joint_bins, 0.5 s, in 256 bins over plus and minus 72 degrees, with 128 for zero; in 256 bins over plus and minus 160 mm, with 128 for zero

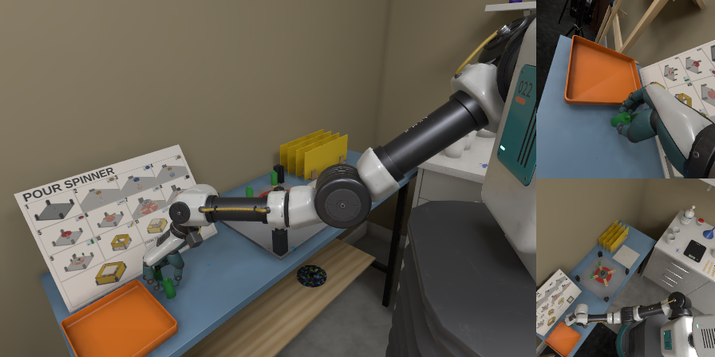R joints 43 -9 44 10 -55 -30, 638 -101 41, 0 0 -100, 86 50 0, 16, tips 15 31 124, 23 62 125, 6 63 125, -10 42 57, -22 41 52. Torso joints 442. Base. Camera 229 357 573, 27 -86 -44, -96 -28 -5

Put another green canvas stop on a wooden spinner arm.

112 130 175 115 102 150 5 129 131 127 128 127 128 128 127 127 128 129 127 128 128 128 128 128 128 128
